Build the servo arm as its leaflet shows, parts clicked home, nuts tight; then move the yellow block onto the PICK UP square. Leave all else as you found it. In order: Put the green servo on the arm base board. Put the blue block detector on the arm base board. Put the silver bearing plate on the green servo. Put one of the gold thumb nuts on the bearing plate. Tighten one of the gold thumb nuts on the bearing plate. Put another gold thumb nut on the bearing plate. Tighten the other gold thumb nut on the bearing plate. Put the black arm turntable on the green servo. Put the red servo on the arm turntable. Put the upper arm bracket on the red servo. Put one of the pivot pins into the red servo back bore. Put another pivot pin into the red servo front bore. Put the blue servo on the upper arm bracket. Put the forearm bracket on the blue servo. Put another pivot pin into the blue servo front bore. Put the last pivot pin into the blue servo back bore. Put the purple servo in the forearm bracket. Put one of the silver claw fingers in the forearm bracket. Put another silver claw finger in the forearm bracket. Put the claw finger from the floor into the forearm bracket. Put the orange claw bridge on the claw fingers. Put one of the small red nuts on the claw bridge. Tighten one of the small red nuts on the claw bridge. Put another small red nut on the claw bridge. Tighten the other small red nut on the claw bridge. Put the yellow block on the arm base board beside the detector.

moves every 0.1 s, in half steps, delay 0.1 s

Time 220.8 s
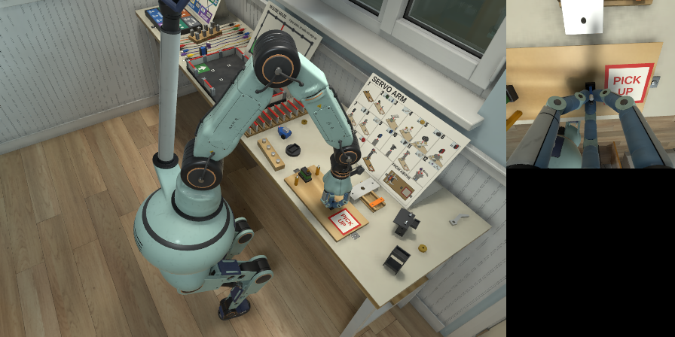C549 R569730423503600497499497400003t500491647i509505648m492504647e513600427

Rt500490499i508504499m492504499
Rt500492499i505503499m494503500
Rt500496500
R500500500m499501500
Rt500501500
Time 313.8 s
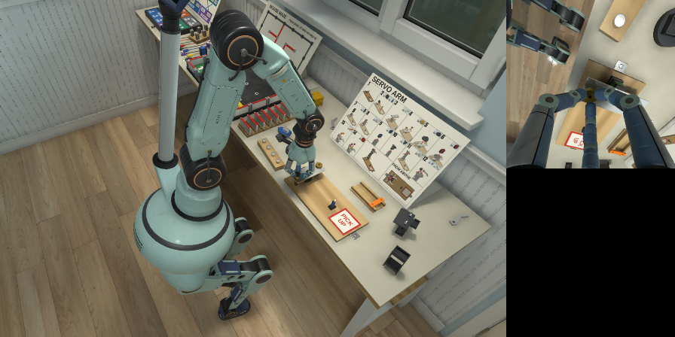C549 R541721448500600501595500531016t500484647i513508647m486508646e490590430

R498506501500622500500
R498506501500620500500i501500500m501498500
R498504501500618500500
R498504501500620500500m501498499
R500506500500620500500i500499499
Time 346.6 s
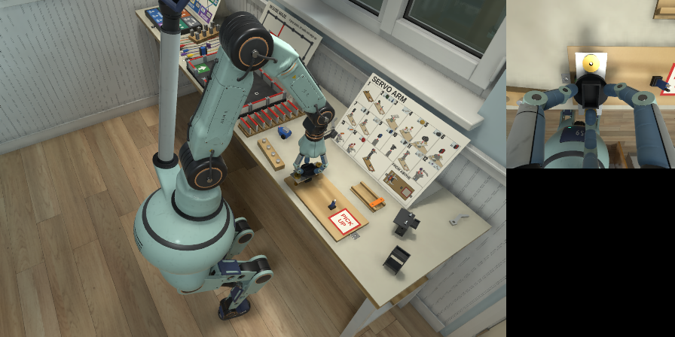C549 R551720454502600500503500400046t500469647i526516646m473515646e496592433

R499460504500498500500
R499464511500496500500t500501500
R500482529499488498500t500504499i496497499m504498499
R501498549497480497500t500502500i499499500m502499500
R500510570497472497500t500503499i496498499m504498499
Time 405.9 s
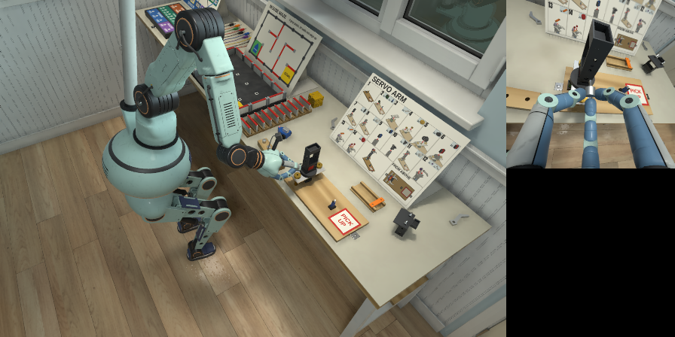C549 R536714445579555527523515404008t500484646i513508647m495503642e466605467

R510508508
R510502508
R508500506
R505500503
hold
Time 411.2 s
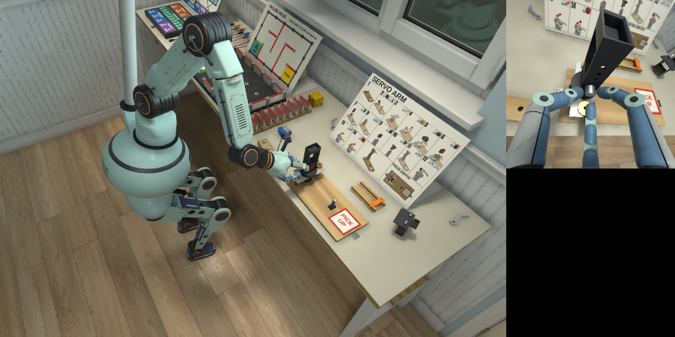C549 R542718449576559529525516404024t500479646i518511647m484509646e470607469

R484496496501498502500
R472494497499494502500t500494501i506503500m494504501
R467496517495486503500t500492501i507504500m492504501
R471500545491474506500m493504500
R467500571488462509500
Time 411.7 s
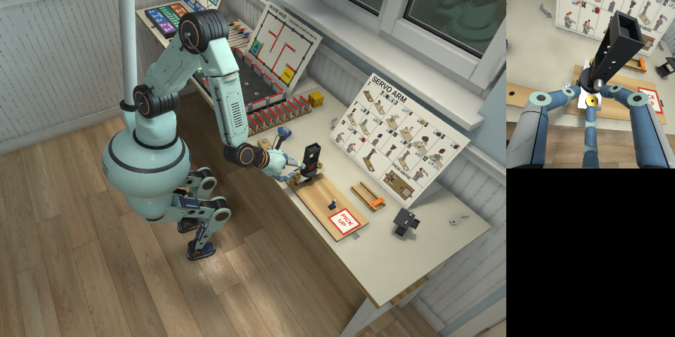C549 R536717451572561533532514406037t500473647i522513647m477513647e468605469

R461502587488454509500
R459502594491448506500
R460502596493446504500
R458502596497446503500
R455504595500446500500
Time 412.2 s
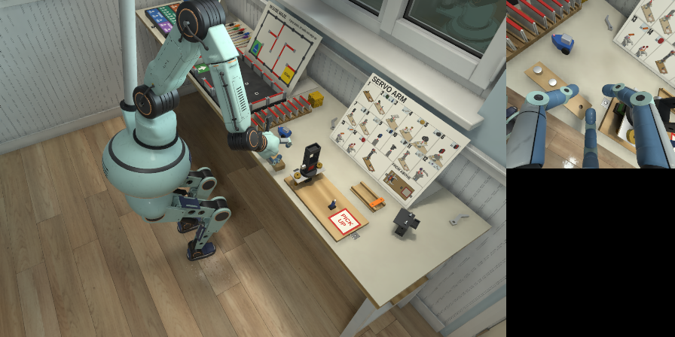C549 R525718476548569554569508428042t500471647i525514647m475515646e465601477

R452502590499442498500
R445500587499440498500
R435496580498438499500
R424494572496436501500
R417492562496436501500
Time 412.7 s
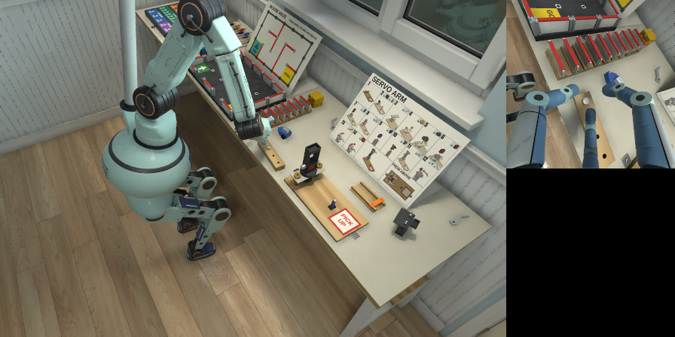C549 R508717499515570570597506475042t500471647i525515647m475515646e465600485

R411490555499434502500
R410490551503434503500
R410490549507432504500
R408486542509428504500
R405482532509424504500
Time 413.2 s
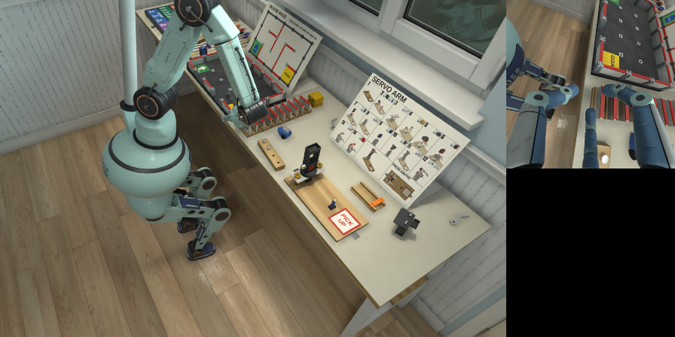C549 R483715513470568567593506536042t500471647i525515647m475515646e462597493

R411480516507424504500
R413478501505422505500
R417476491506422509500
R424474487509422510500
R438472484508422512500
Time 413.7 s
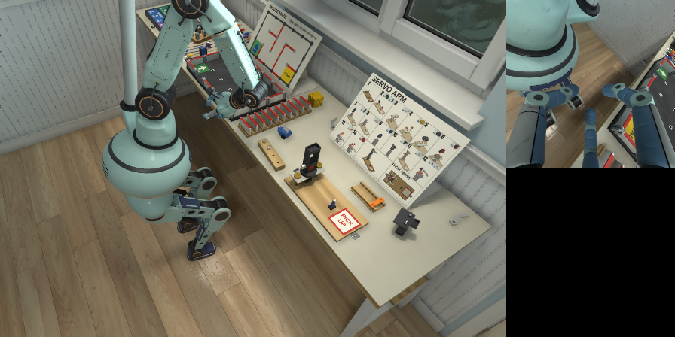C549 R458709514430562534547505588042t500471647i525515647m475515646e458595501

R453470480506422513500
R469470477506424513500
R481470482503428512500
R499472498501434510500
R515476519500442506500
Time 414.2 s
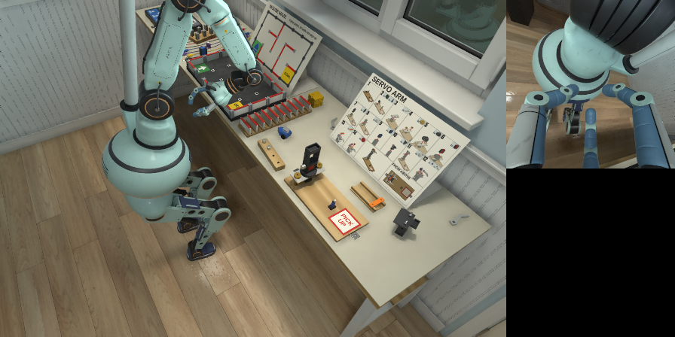C549 R448700507418554481478502598042t500471647i525515647m475515646e453594507

R524484541501456502500
R525490564501470498500
R526494582501482496500
R522498598502492493500
R516502605504504493500
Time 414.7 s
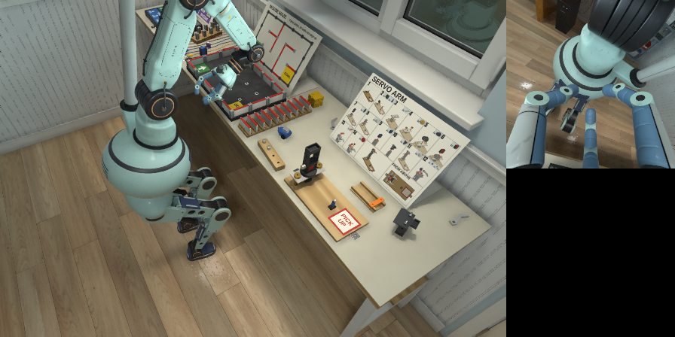C549 R454697520429554456448503586042t500471647i525515647m475515646e453596516

R510502597504510493500
R506502561503510495500
hold
hold
hold
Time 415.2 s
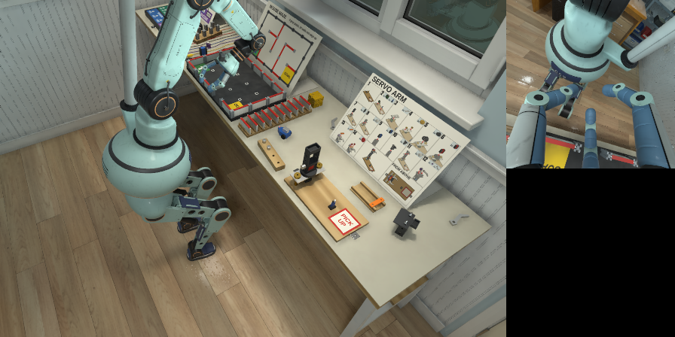C549 R457697539430559459452503587042t500471647i525515647m475515646e456599522

hold
hold
R502502545501506498500
R502502591503512495500
R503502609505516495500
R500502606505520497500
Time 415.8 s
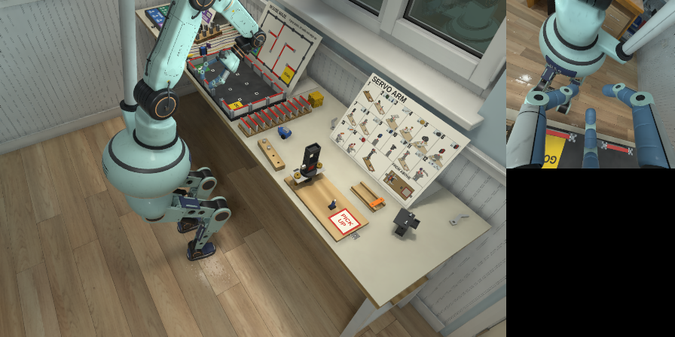C549 R457698549430561463456503590042t500471647i525515647m475515646e457600525

R498502606505522497500
R496502607504522499500
R496500607504524499500
R496500607504524501500
R491498606502524501500
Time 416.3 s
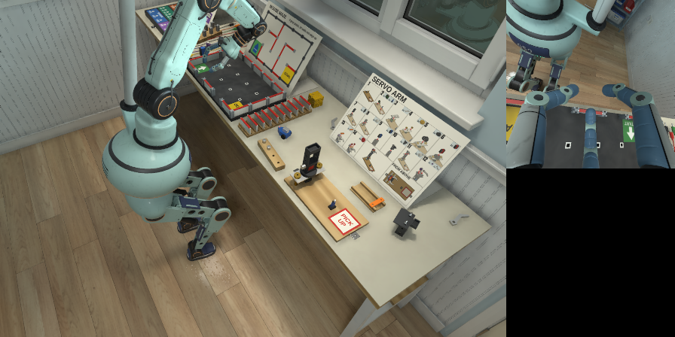C549 R456698578426564478473502596042t500471647i525515647m475515646e460606535

R491498606501526502500
R489498606501526504500
R489498606501524504500
R487498605501524504500
R483500606499524504500
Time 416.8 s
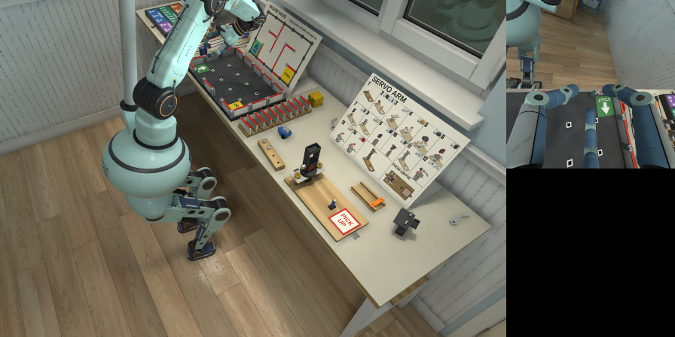C549 R453698604422562493492501600042t500471647i525515647m475515646e462615546

R481502605497524503500
R479502605497522503500
R474506604496520501500
R469512602494520500500
R463520599493516496500
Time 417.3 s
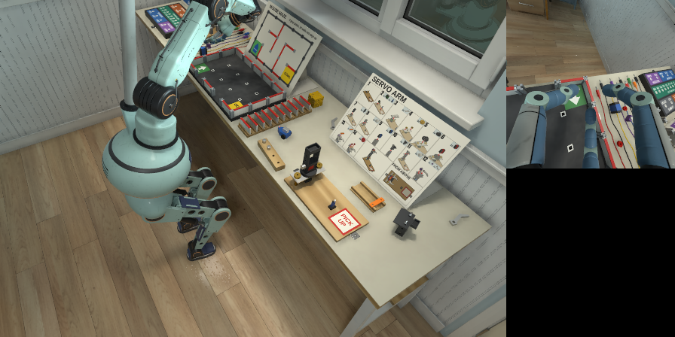C549 R447698636421561507513505599042t500471647i525515647m475515646e461626559

R458528596491512488500
R451542588490508478500
R451552578489504468500
R458560565491496453500
R469562554494490439500
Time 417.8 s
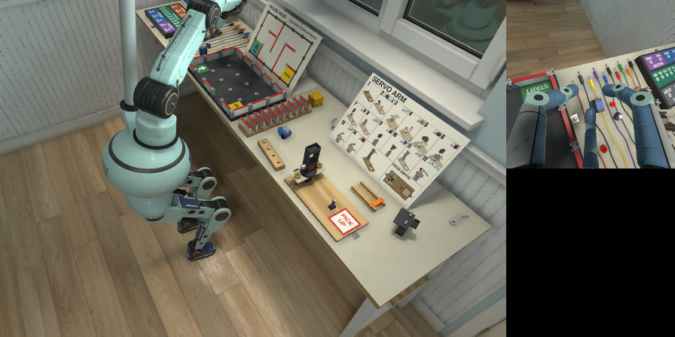C549 R436707660433574507523511597042t500471647i525515647m475515646e452642574

R487552543498486430500
R501536535500484430500
R509520527502484437500
R513512519501488450500
R511514511502492468500
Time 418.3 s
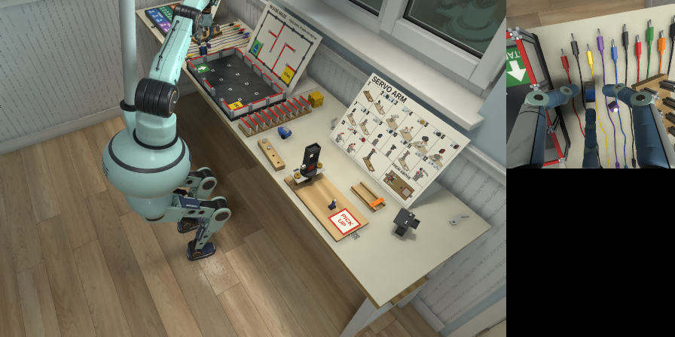C549 R434720671483599500514502599042t500471647i525515647m475515646e434653584

R506522507500496484500
R503516503
hold
hold
hold
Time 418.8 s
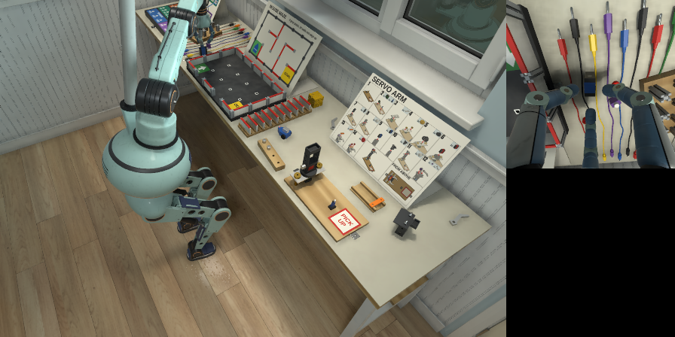C549 R436723672499600500510500599042t500471647i525515647m475515646e430656586

hold
R502522499
R502540499502498499500
R502542499
R502530499500500500500
R500516500
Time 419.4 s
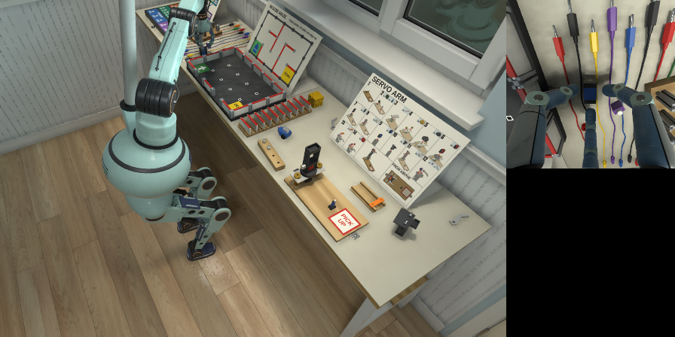C549 R436730672499600501509499600042t500471647i525515647m475515646e431656586

R500506500
hold
Rt500507500i495497500m505497501
Rt500513500i489494500m510494501
Rt500513500i489494500m510494500
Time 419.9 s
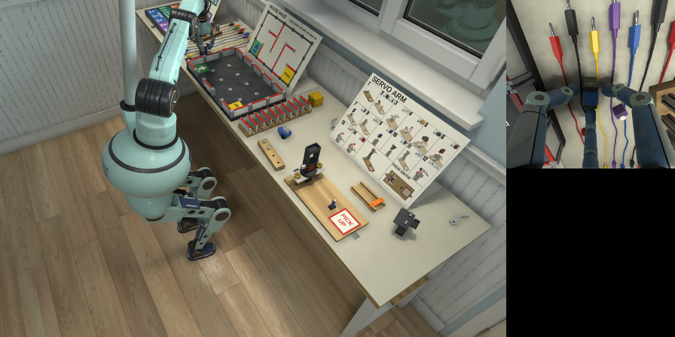C549 R436732672499600500510500600037t500474647i523514647m476514647e431657586

Rt500503499i497498499m504498499
Rt500506497i492495496m508495496
Rt500511494i487491492m513492493
Rt500515494i483490491m516491492
Rt500513494
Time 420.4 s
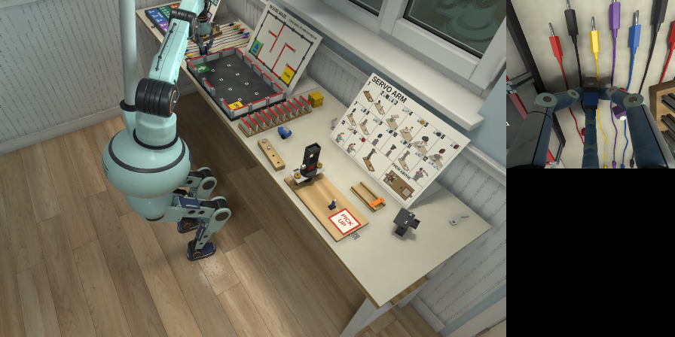C549 R436732672499600500510500600020t500482646i516510646m485509646e431657586

Rt500509496i490493495m509495496
Ri490492495
hold
R500496500
R500480500
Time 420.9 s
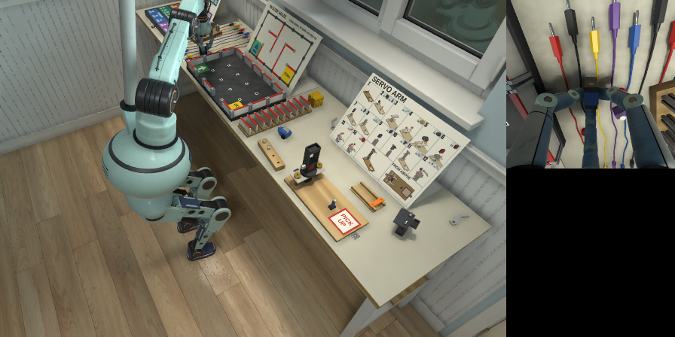C549 R436732672499600500510500600020t500483646i516510646m485509646e431657586

R500460500
R501442496
R504434491
R515442471t500510495i488490493m510494494
R526460450t500511495i487489492m512493493
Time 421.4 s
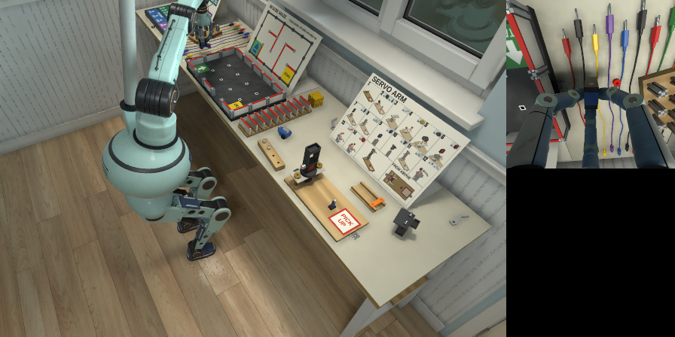C549 R437719671499600501509499600020t500483646i516510646m485509646e431652584

R541472423500498500500t500512494i485488491m514492492
R552478401i485489491m513492493
R555482390498498501500m512492493
R558482387498498501500t500513494
R558482387498498501500
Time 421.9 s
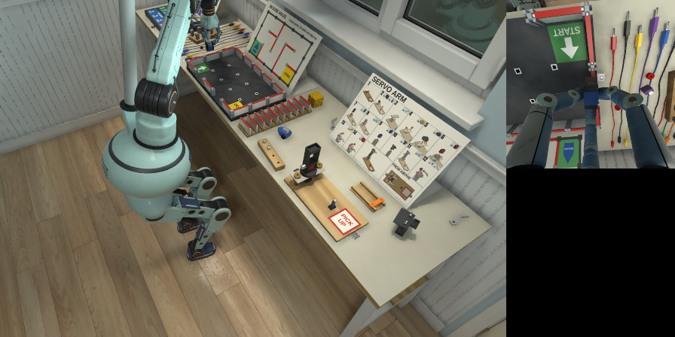C549 R450712647499600501508499600019t500483646i516509646m486509645e440623567

R558482387498498501500
R558484387
R558484387498498499500
R559484389
R558482387496498501500
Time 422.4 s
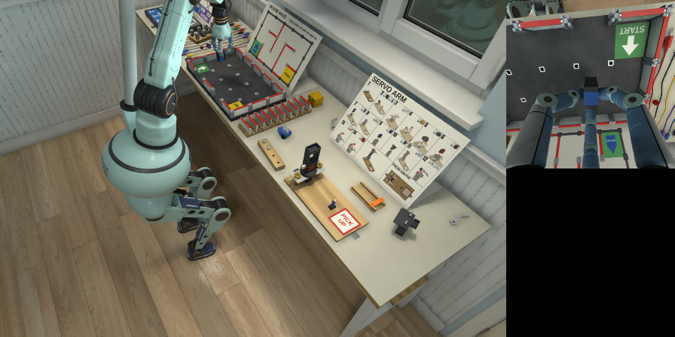C549 R466708616499600502506498600019t500483646i516509646m486509645e446604543

R558482387496498501500
R558482387498496501500
R559482389
R559484389
R559484389498498499500i485488491m511492494
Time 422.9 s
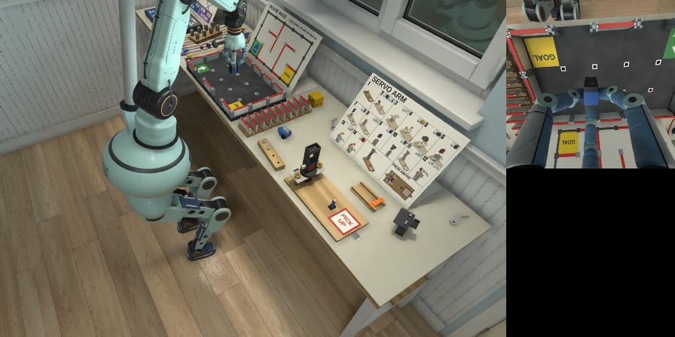C549 R481703588498600502504498600019t500483646i516509646m486509645e446595522

R560482391
R561482388496498499500
R561482388
R560482391498498501500
R560482391
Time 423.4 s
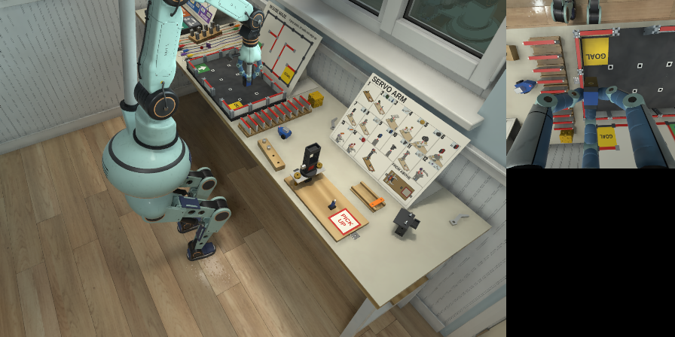C549 R499698555499600501502499600019t500483646i516509646m485508645e441590509

R561482388498496499500
R561482388
R563482388498498499500
R563482388
R562482386498498499500
